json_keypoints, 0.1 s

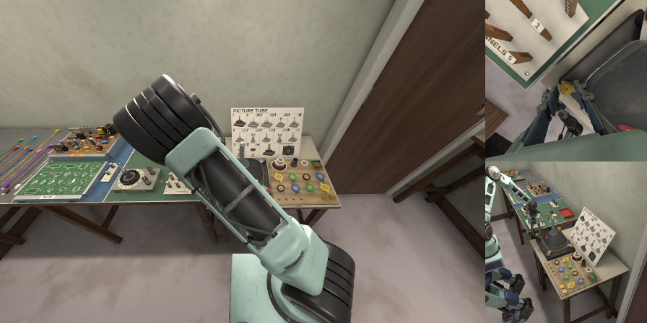R 412 265 74, 0 0 -100, 90 -44 0, 37. Base. Camera -2 135 752, 66 0 -75, 0 -100 0
{"arm": {"points": [411.8, 265.3, 194.0, 386.4, 277.8, 74.0, 437.4, 252.7, 74.0]}, "base": [0.0, 0.0, 0.000]}

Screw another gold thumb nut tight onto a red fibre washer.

{"arm": {"points": [411.8, 265.3, 194.0, 383.5, 265.4, 74.0, 440.3, 265.2, 74.0]}, "base": [-0.2, 0.0, 0.000]}
